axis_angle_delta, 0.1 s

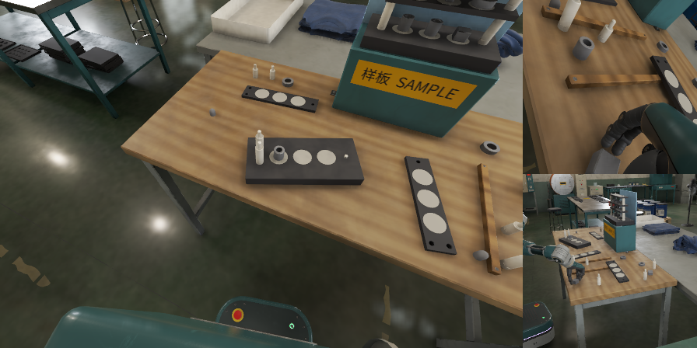R 216 -712 20, -1 1 -100, 89 45 -1, 43, tips 15 18 124, 24 76 125, 6 75 125, -10 40 66, -22 39 59. Base. Camera 120 5 505, 54 10 -83, 17 -99 0

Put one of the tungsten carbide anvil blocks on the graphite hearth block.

position: 0.1 0.2 0.1; gripper: 4.3; thumb: 0.0 0.1 0.0; index: 0.0 0.0 0.0; ring: 0.0 0.0 -0.1; little: 0.0 0.0 0.0
